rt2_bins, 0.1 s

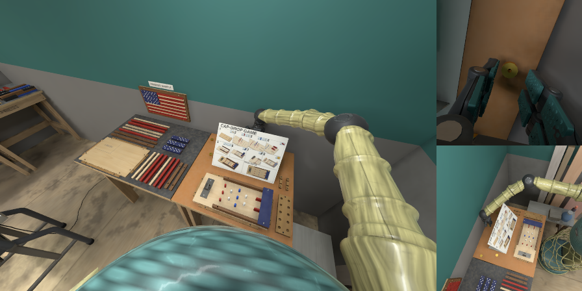R 945 -130 915, 0 0 -100, 98 -19 0, 39. Base. Camera 130 12 1681, 69 11 -72, 16 -99 0

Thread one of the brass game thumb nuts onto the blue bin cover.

0 128 128 123 128 128 128 167 128 128 128
